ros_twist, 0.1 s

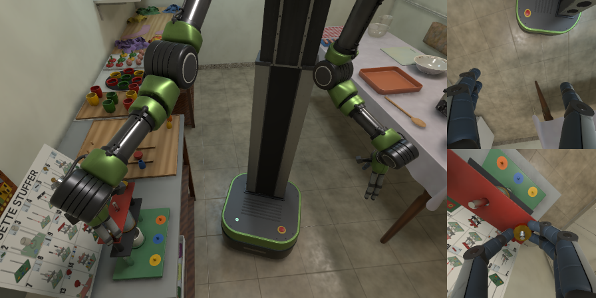R 688 -367 229, 0 0 -100, 46 89 0, 20, tips 0 -19 145, 12 18 146, -12 17 147. L 171 390 24, 0 0 -100, -100 0 0, 126, tips 0 75 145, 12 -74 147, -12 -74 147. Base. Camera 896 3 809, -68 -19 -70, -26 97 -2

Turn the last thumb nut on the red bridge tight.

right_twist: {linear: {x: 0.000, y: 0.000, z: 0.000}, angular: {x: -0.04, y: -0.01, z: 0.58}}
right_gripper: {position: 0.021}
right_thumb: {thumb_x: 0.000, thumb_y: -0.037, thumb_z: 0.006}
right_index: {index_x: 0.000, index_y: 0.032, index_z: 0.006}
right_middle: {middle_x: 0.000, middle_y: 0.037, middle_z: 0.006}
left_twist: {linear: {x: 0.000, y: 0.000, z: 0.000}, angular: {x: 0.00, y: 0.00, z: 0.00}}
left_gripper: {position: 0.126}
left_thumb: {thumb_x: 0.000, thumb_y: 0.000, thumb_z: 0.000}
left_index: {index_x: 0.000, index_y: 0.000, index_z: 0.000}
left_middle: {middle_x: 0.000, middle_y: 0.000, middle_z: 0.000}
cmd_vel: {linear: {x: 0.000, y: 0.000}, angular: {z: 0.00}}
